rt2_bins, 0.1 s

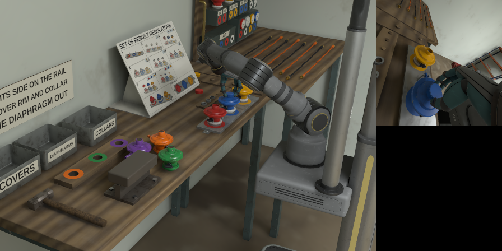R 406 -142 86, 0 0 -100, -69 -72 1, 24, tips 8 21 103, 21 59 105, 5 58 105. Base. Camera -262 1677 850, 38 -82 -42, -90 -43 4

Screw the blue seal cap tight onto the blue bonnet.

0 128 128 128 128 128 128 222 123 121 130 129 132 129 128 132 129 128 128 128
